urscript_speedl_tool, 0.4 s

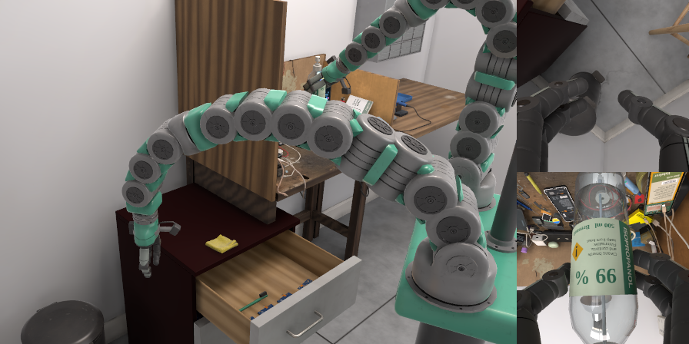R 208 483 1616, -45 69 57, -77 3 -64, 51, tips 0 -35 145, 12 35 147, -12 32 146. L -250 803 1065, 0 100 5, -3 5 -100, 30, tips 0 24 146, 12 -23 147, -12 -23 147. Camera 1537, 2 44 90, 100 -4 0

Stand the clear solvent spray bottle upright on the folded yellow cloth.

speedl(in_tool([0.104, 0.150, -0.146, 0.04, 0.07, -0.05]), a=5) # right
rq_move(182) # right
set_thumb([0.000, 0.000, 0.000]) # right
set_index([0.000, 0.000, 0.000]) # right
set_middle([0.000, 0.000, 0.000]) # right
speedl(in_tool([0.000, 0.000, 0.000, 0.00, 0.00, 0.00]), a=5) # left
rq_move(193) # left
set_thumb([0.000, 0.000, 0.000]) # left
set_index([0.000, 0.000, 0.000]) # left
set_middle([0.000, 0.000, 0.000]) # left
